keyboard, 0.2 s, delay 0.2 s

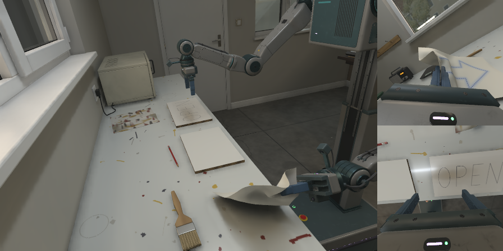R -36 382 1152, 0 100 0, -22 0 97, 110. L 195 452 461, -96 -8 -25, -25 59 77, 2. Camera 565, -5 45 89, 99 11 0

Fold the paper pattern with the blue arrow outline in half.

L> d3 f5 s7 i8 e1 j1 x2
